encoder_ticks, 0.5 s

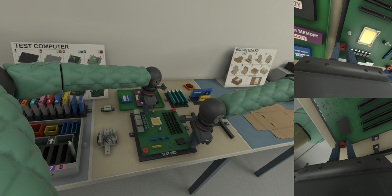R joints 95 45 -106 138 -98 79 -166, 494 -112 846, 0 0 -100, 98 -18 0, 21. L joints 93 35 -101 110 89 -80 167, 711 58 850, 0 0 -100, -100 -4 0, 20. Torso joints 585. Base. Camera 208 247 1380, 72 -27 -64, -23 -96 14
3127,2562,841,3621,938,2950,157,21,3102,2445,899,3294,3056,1135,3947,20,585,0,0,2048

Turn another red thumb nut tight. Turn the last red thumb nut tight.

3118,2565,850,3621,936,2954,287,15,3104,2444,896,3294,3052,1137,3819,16,586,0,0,2048
